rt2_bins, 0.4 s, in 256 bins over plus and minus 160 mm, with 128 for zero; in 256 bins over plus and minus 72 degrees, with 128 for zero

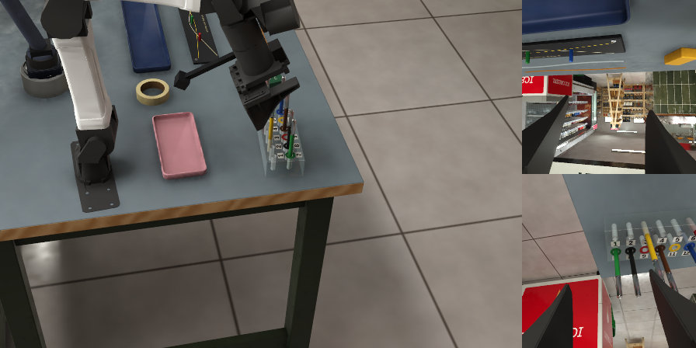R 347 -381 163, 39 -6 -92, 5 100 -5, 75. L 284 317 102, 82 -22 -53, 36 92 17, 75. Camera 21 -1374 1025, 24 68 -70, 96 -29 5

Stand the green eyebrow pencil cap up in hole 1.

0 144 126 129 129 128 127 192 128 128 128 128 128 128 0
